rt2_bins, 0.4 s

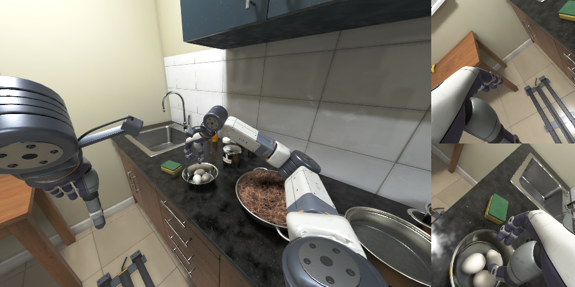R 554 -392 997, 0 0 -100, 100 8 0, 40, tips 15 20 125, 24 74 125, 6 74 125, -10 40 66, -21 39 60. L 449 -47 1080, 0 0 -100, -100 0 0, 96, tips 15 12 123, 21 -106 124, 4 -106 125, -13 -107 122, -28 -104 102. Base. Head -46 25. Camera 114 -66 1318, 63 -65 -42, -72 -70 0

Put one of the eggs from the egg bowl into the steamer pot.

0 127 127 93 128 128 165 111 128 122 128 128 133 128 128 133 128 128 128 128 128 128 128 128 128 128 128 128 128 0 128 128 128 128 128 128 128 128 128 128 128 128 128 128 128 128 128 128 128 128
